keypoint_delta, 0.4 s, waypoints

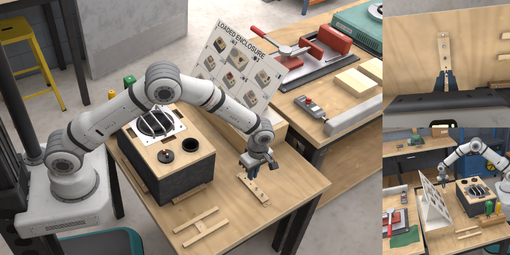R 243 1077 858, 0 100 0, -84 0 -54, 8. Base. Camera 1143, 1 70 71, 100 -2 0

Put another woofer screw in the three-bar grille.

R470419523493500496506500505 B500500500
